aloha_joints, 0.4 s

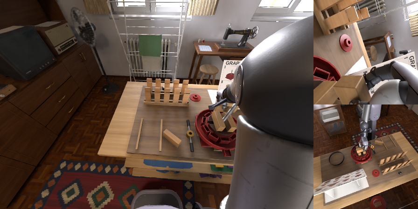R joints 158 -11 -28 119 73 -11 -88, 478 -320 191, -2 -37 -93, 100 -5 0, 23, tips 13 22 104, 20 57 105, 6 57 105, -8 36 47. Torso joints 712. Base. Head -1 48. Camera 130 -2 584, 67 -1 -74, -1 -100 0
[2.763, -0.199, -0.481, 2.081, 1.265, -0.190, -1.534, 0.28, 0.013, 0.022, 0.104, 0.020, 0.057, 0.105, 0.006, 0.057, 0.105, -0.008, 0.036, 0.047, 0.712, 0.000, 0.000, 0.000, -0.014, 0.834]

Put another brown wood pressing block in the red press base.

[2.759, -0.203, -0.479, 2.088, 1.275, -0.171, -1.525, 0.10, 0.015, 0.041, 0.098, 0.019, 0.046, 0.103, 0.005, 0.048, 0.102, -0.008, 0.036, 0.047, 0.712, 0.000, 0.000, 0.000, -0.014, 0.834]
